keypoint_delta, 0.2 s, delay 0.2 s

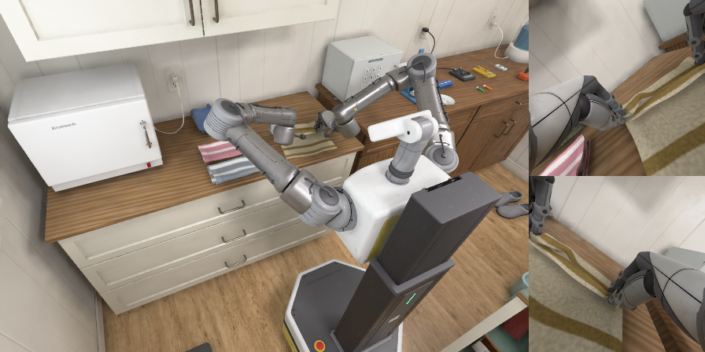R 283 889 1221, -17 88 43, -33 -47 82, 0, tips 17 39 136, 26 54 136, 7 55 136, -11 51 131. L 85 882 1164, -7 89 44, 15 45 -88, 0, tips 17 -44 135, 25 -58 137, 7 -55 136, -11 -52 132. Base. Camera 1375, 2 71 71, 100 -3 0

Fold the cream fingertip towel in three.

R500500500t503519493i497489496m499494497 L504503482499501499498496507t502484494i498511496m499507497 B500500500
